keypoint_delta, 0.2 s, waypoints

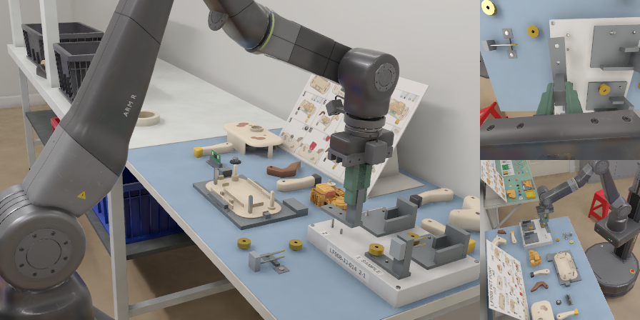R 221 406 902, 0 100 -1, 85 0 53, 16. Base. Camera 545, 1 36 93, 100 -3 0

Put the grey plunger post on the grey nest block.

R505508518508501507496501495 B500500500
